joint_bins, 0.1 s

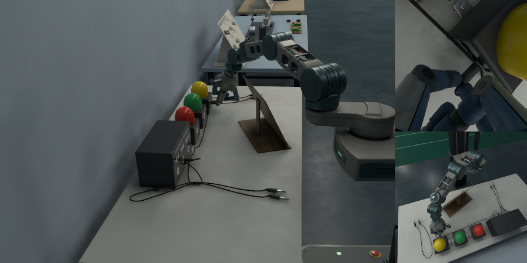R joints 10 50 68 49 -14 38 43, 598 -537 52, 37 -24 -90, -7 -97 23, 1, tips 0 -12 157, -24 0 99, 0 7 153, -21 0 125. Torso joints 588. Base. Camera 482 1365 833, 10 -89 -44, -99 -9 -6

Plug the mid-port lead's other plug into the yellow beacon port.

130 126 129 127 128 128 128 0 128 130 127 128 128 128 128 128 128 128 128 128 128 128 128 128
